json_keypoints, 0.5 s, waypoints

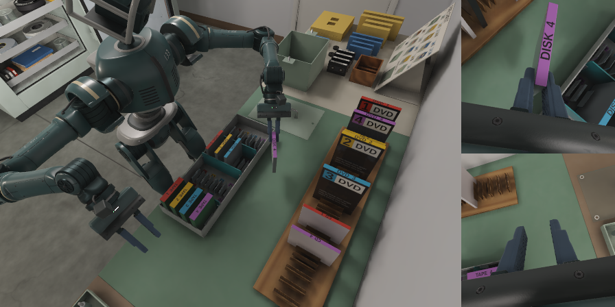R 482 -418 293, 71 0 -71, 0 -100 0, 31. L 526 93 167, 35 -54 -77, -85 -53 -2, 12. Base. Camera 795 -466 892, -39 47 -79, 82 57 -7
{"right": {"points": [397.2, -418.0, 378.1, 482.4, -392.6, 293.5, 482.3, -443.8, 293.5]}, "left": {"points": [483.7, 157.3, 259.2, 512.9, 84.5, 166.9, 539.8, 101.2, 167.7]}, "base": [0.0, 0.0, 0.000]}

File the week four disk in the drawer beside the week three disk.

{"right": {"points": [397.2, -418.0, 378.1, 482.3, -392.6, 293.4, 482.2, -443.8, 293.4]}, "left": {"points": [450.9, 137.2, 272.9, 455.3, 62.1, 178.9, 474.9, 65.7, 179.1]}}
